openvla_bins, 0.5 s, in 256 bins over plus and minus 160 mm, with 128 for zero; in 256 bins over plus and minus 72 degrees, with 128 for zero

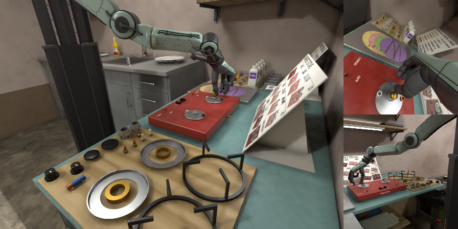R 243 -117 890, 4 90 43, 77 -30 56, 27, tips 21 35 148, 31 80 150, 8 81 150, -14 49 79. Base. Camera 373, -4 -90 -43

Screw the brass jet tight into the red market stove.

130 132 121 128 128 128 79 127 125 128 128 128 128 128 128 128 128 128 128 128 128 128
